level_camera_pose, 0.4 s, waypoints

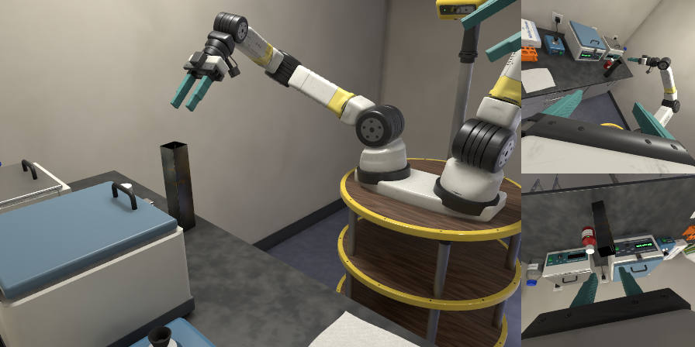R -206 219 1047, -47 67 -57, 78 0 -63, 47. L 413 60 809, -80 55 24, -1 -41 91, 110. Camera 556, -1 37 93, 100 3 0
R449555512453567443578500437047 L603515452420555524499459591110

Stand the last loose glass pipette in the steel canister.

R454548518454568443578500437078
